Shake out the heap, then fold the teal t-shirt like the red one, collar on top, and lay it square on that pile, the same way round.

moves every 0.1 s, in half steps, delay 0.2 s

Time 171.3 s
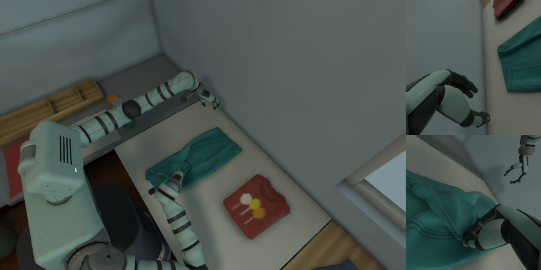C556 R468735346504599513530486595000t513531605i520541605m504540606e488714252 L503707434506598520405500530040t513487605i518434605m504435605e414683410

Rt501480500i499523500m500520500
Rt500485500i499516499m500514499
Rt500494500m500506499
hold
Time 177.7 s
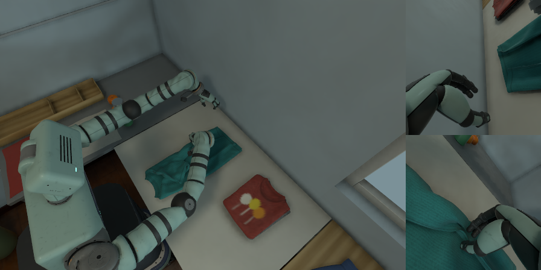C556 R484740397505600502452500588014t513526605i518553606m503553605e477696306 L503707434506598520405500530040t513487605i518434605m504435605e414683410

Rt500506500i500494500m500494500
Rt500506500i500494500m500494500
Rt500506500i500493500m500494500
Rt500507500i500493499m500494500
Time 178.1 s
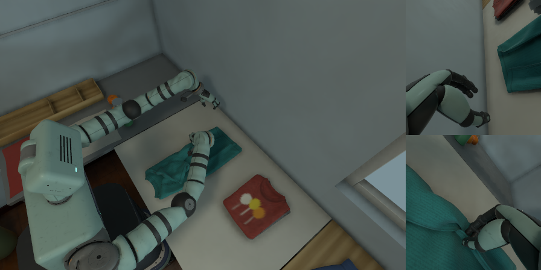C556 R484740397505600502452500588001t513533605i518547606m503546606e477696306 L503707434506598520405500530040t513487605i518434605m504435605e414683410

Rt500508499i500493498m500494499
Ri499495498m500497498
Rt501516495i499490496m500494497
Rt502522492i498487495m501492496
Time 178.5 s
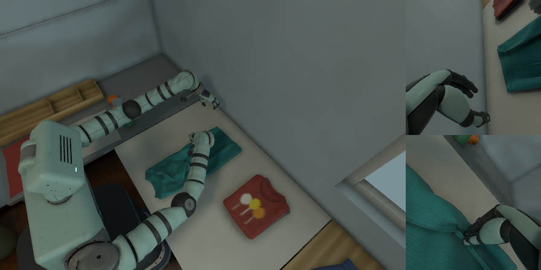C556 R484740397505600502452500588000t512533606i518544606m503542606e477696306 L503707434506598520405500530040t513487605i518434605m504435605e414683410

Rt503524491i498485494m501491496
hold
hold
hold
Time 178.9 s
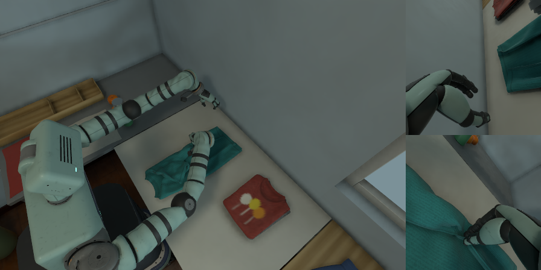C556 R484740397505600502452500588000t511534606i517542605m503541606e477696306 L503707434506598520405500530040t513487605i518434605m504435605e414683410

R502490490496502499500
R508486485493502496500
R508486483491500496500
R508490483491500496500
R509494481491500496500
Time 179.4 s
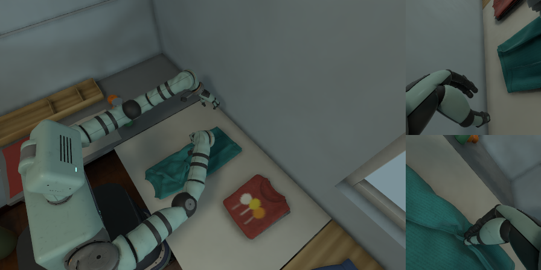C556 R485738395507600499453504588000t511534606i517542605m502541606e478694306 L503707434506598520405500530040t513487605i518434605m504435605e414683410

R509496481493500496500
R509498481495500497500
R509500481495500497500
R505498487497500497500
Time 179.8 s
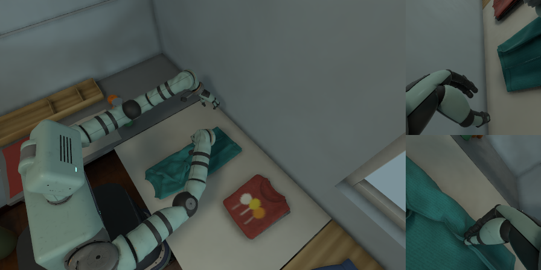C556 R488738392510599492453511588000t511534606i517542605m502542606e479693305 L503707434506598520405500530040t513487605i518434605m504435605e414683410

hold
hold
hold
hold
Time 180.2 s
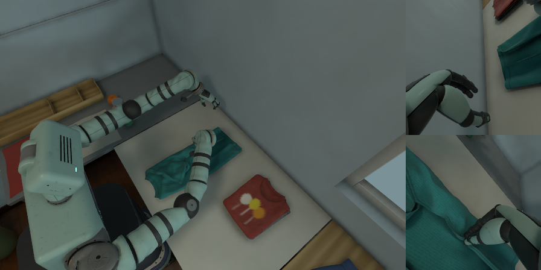C556 R489738390511599490453514587000t511534606i517542605m502542606e480693304 L503707434506598520405500530040t513487605i518434605m504435605e414683410

Rt504520493i500489496m501495497
Rt503505498i501502500m501505499
Rt502488499i500516500m500515499
Rt501483499i500520500m501518499
Rt501480498i499520498m501516499
Rt500488499i500511499m501509500
Rt500495500i500504500
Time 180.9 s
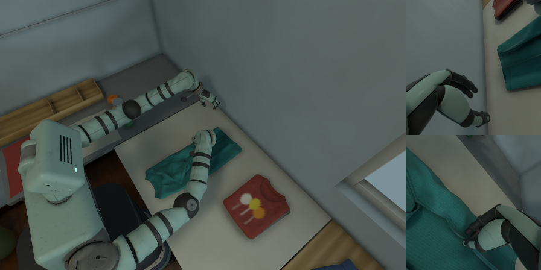C556 R489738390511599490453514587013t513527605i518552606m503554605e480693304 L503707434506598520405500530040t513487605i518434605m504435605e414683410

hold
Ri500499500
Rt500501500
hold
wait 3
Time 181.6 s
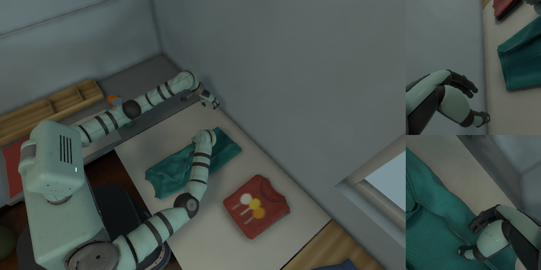C556 R489738390511599490453514587034t513516605i518562605m504563605e480693304 L503707434506598520405500530040t513487605i518434605m504435605e414683410

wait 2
R499468498501504502500t500494500i500506500m500506500 Lt500503500i500497500m500497500
R502442499505510505500
R511444496506516508500 L499496494498496500500
R522456495506520510500 L504498493498492500500
R529468492504526509500 L506500491498488501500
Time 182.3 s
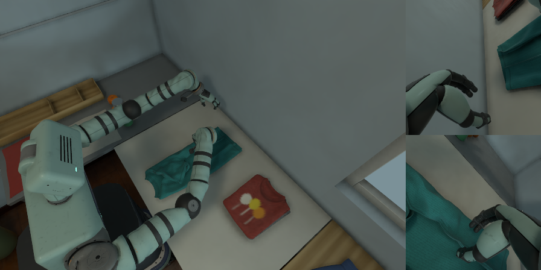C556 R490730390507599492459510591044t513511605i518568605m504568605e482690303 L504707434506598519404500529045t513489605i518432605m504432605e414683410

R533476491504530509500 L507500489496484501500
R535478492504530509500 L507498489494482501500
R537478490504530509500 L507500489494482501500
R539478491504530511500 L507500489496482501500
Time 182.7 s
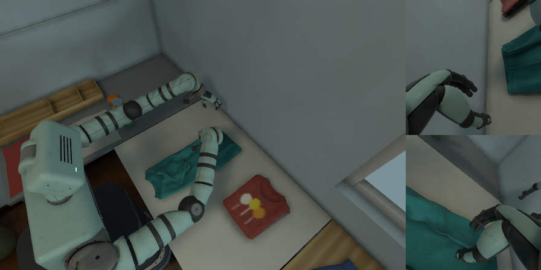C556 R497724389498600495479505598045t512511605i518568605m504568605e485688300 L506708433503599516402500518045t513489605i518432605m504432605e415683408

R539478491504530511500 L507500489496482501500
R539478491504530509500 L507500489494482499500
R537480490504530509500 L509500490494482499500
R537480492504530509500 L509500490496482501500
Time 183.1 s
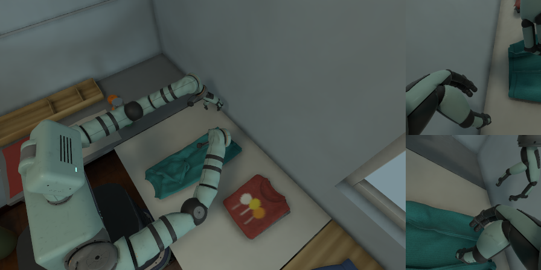C556 R506720388489599499502501600045t512510605i518568605m504568605e487686297 L508708431501599512400500504045t513490605i518432605m504432605e417683407

R537482492504530509500 L507500487496482501500
R534484494504530509500 L507500487494480499500
R532484495504532507500 L507500487494480499500
R530486495504532507500 L507500487494480499500
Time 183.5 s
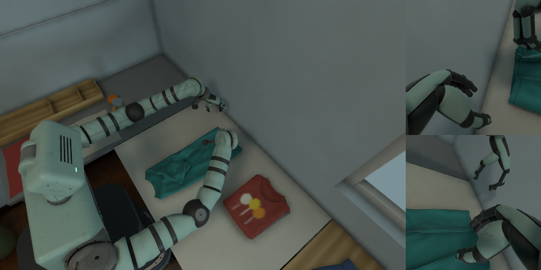C556 R515717387482598505525500597045t512510605i518568605m504568605e489684296 L510709429499600508401500489045t513490605i518432605m504432605e419683405

R530488497504530507500 L508500485495480497500
R529490499505530505500 L508500483495480497500
R527490500507530506500 L508500485492478498500
R529490499506532508500 L509500488492478498500
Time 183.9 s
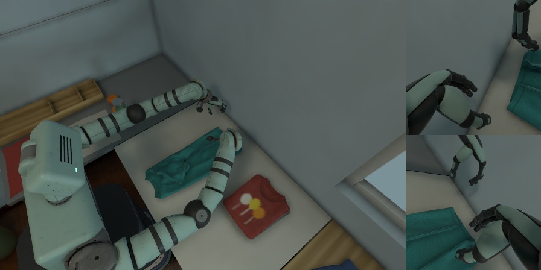C556 R522715388479597513547499588045t512510605i518568605m504568605e490683295 L513710426500600503404501474045t513490605i518432605m504432605e420683403

R530490497504532507500 L510500486495480497500
R527488498504530507500 L508500485495480497500
R527488498507530506500 L507498487495478497500
R527490500507532506500 L507498487494478499500
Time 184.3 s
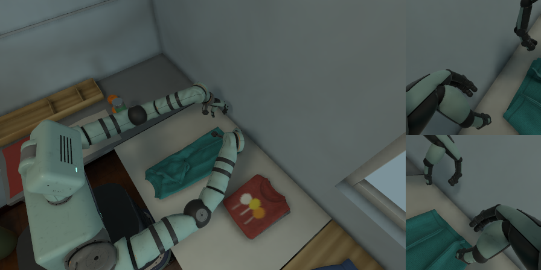C556 R529713388476595522567499574045t512510605i518568605m504568605e490681295 L516711424502600497409500458045t513490605i518432605m504432605e422683400

R525490498504530507500 L506500485494480499500
R515492497501518504500 L502500490
hold
R497496497500500498500
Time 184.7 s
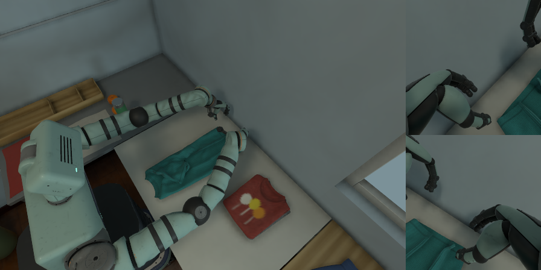C556 R535712389477593530580501560045t512510605i518568605m504568605e489679297 L518712421503600494416499446045t513490605i518432605m504432605e424682398

hold
hold
hold
hold
R495496497 L495496497
